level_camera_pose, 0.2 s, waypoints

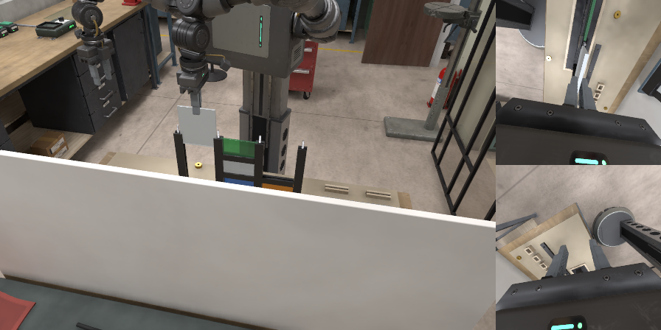R -485 537 1153, 0 100 -1, 45 1 89, 41. L -138 516 916, 0 100 0, -20 0 -98, 6. Base. Camera 1722, 1 62 79, 100 -1 0
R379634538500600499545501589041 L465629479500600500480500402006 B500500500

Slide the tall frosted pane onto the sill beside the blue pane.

L465641479500600500480500402000
